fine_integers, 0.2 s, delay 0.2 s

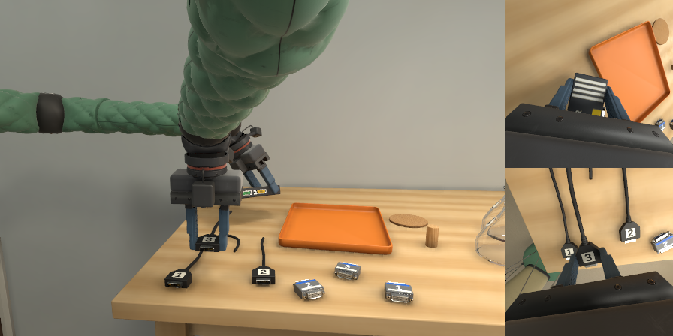R 706 -97 74, 1 6 -100, 81 -59 -3, 39. L 990 139 74, 48 -20 -86, 5 -97 25, 56. Camera 458 -627 313, 53 83 -19, 84 -54 -1
70643,-9705,7424,-27551,-14062,-545,3883,98967,13888,7356,28135,1655,7041,5564

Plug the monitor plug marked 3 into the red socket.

74238,-8684,11236,-25221,-13212,-2512,2905,99176,11365,8306,26153,3173,5823,4559
